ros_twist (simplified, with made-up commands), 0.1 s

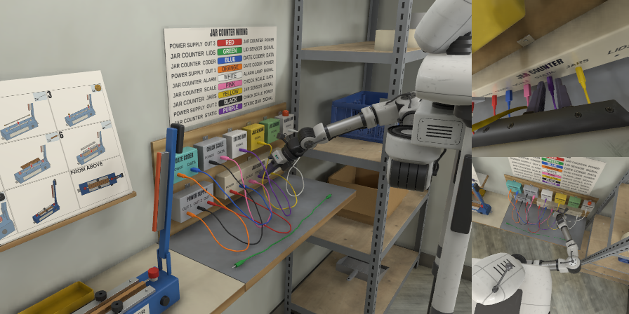R 767 -238 102, 71 8 -70, -16 -95 -28, 21. Base. Camera 174 1096 654, 45 -83 -32, -88 -47 -1

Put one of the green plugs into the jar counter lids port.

twist: {linear: {x: -0.134, y: -0.028, z: 0.070}, angular: {x: -0.06, y: 0.02, z: -0.48}}
gripper: {position: 0.021}
cmd_vel: {linear: {x: 0.000, y: 0.000}, angular: {z: 0.00}}
